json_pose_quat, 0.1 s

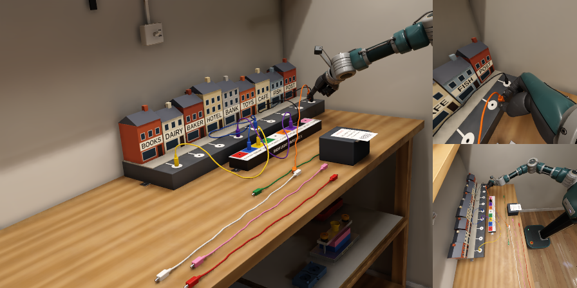R 749 -443 103, 68 15 -72, 23 -97 1, 0, tips 15 37 125, 16 57 127, 7 45 62, -10 43 56, -22 42 51. Base. Camera -160 1148 550, 62 -71 -32, -77 -64 -8
{"arm": {"position": [0.749, -0.443, 0.103], "rotation": [0.036, -0.921, -0.108, -0.372], "gripper": 0.000, "thumb": [0.015, 0.037, 0.125], "index": [0.016, 0.057, 0.127], "middle": [0.007, 0.045, 0.062], "ring": [-0.010, 0.043, 0.056], "little": [-0.022, 0.042, 0.051]}, "base": [0.000, 0.000, 0.000]}

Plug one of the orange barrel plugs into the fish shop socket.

{"arm": {"position": [0.758, -0.441, 0.095], "rotation": [0.039, -0.919, -0.099, -0.379], "thumb": [0.020, 0.070, 0.109], "index": [0.023, 0.022, 0.109], "middle": [0.007, 0.045, 0.063], "ring": [-0.010, 0.044, 0.056], "little": [-0.021, 0.042, 0.051]}}
